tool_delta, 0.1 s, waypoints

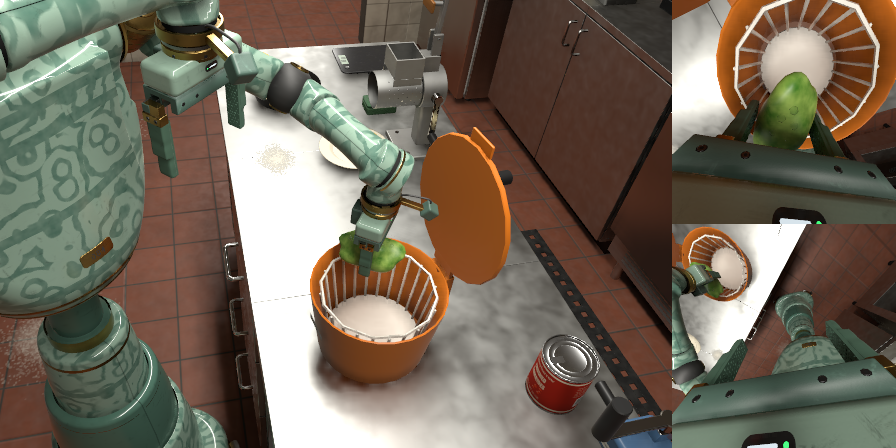R -135 426 578, 0 100 0, -53 0 -85, 110. L 109 795 745, -1 100 1, -38 1 -93, 68. Camera 1905, 4 69 72, 100 -5 0

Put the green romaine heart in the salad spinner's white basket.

R499500499500500500500 L528525500500501506496
